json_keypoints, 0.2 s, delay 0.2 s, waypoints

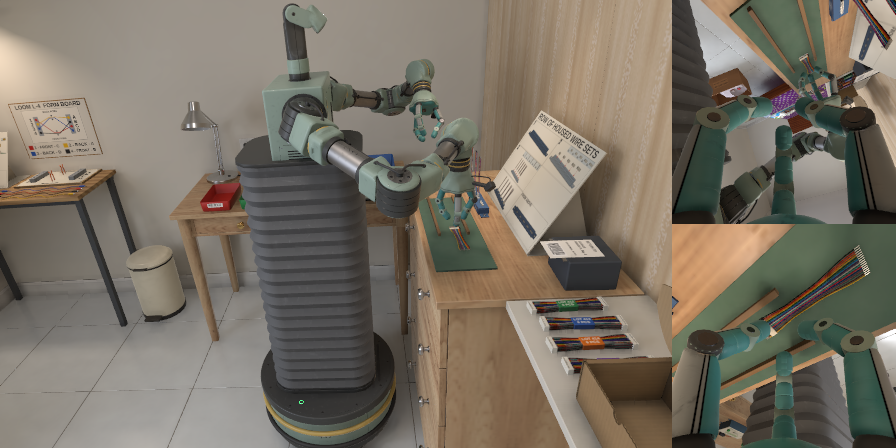R 451 -247 1008, 1 7 -100, -92 -40 -3, 31, tips 0 -24 147, 20 12 147, -20 12 147. L 406 45 1163, 1 -70 -71, 100 1 0, 26, tips 0 21 147, 18 -11 146, -18 -11 147. Base. Camera 228 -1411 1588, -9 89 -45, 99 5 -9
{"right": {"points": [450.6, -254.5, 1127.3, 474.7, -236.4, 1008.3, 427.7, -256.9, 1006.7], "thumb": [0.0, -23.6, 146.5], "index": [20.3, 12.0, 146.6], "middle": [-20.5, 12.1, 146.5]}, "left": {"points": [404.9, 129.7, 1248.2, 429.0, 45.5, 1162.9, 382.7, 45.0, 1162.9], "thumb": [0.0, 20.9, 146.9], "index": [18.3, -10.9, 146.5], "middle": [-18.2, -10.9, 146.8]}, "base": [0.0, 0.0, 0.000]}

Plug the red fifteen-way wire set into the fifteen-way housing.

{"right": {"points": [450.5, -270.2, 1127.1, 476.5, -268.4, 1007.2, 425.4, -271.1, 1007.0], "thumb": [0.0, -22.6, 146.5], "index": [20.3, 12.1, 146.6], "middle": [-20.5, 12.3, 146.5]}, "left": {"points": [406.4, 128.3, 1248.3, 429.2, 44.1, 1162.9, 384.0, 43.7, 1163.2], "thumb": [0.0, 20.9, 146.1], "index": [18.5, -10.9, 146.5], "middle": [-17.6, -10.8, 145.9]}, "base": [-0.1, 0.3, 0.001]}
